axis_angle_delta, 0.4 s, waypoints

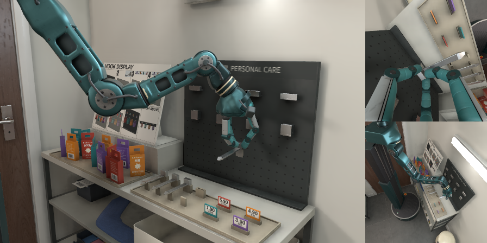R 600 -63 182, 14 10 -98, -89 45 -9, 14, tips 0 -20 152, 5 3 145, -18 10 151. Base. Camera 265 -838 427, 22 95 -21, 97 -23 0

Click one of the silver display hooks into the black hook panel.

position: 7.6 -3.9 8.8; rotation: 0.56 -0.82 0.12 6.3; gripper: 0.0; thumb: 0.0 1.2 -0.5; index: -0.1 0.0 0.0; middle: 1.4 -0.8 -0.7
base: 0.0 0.0 0.0
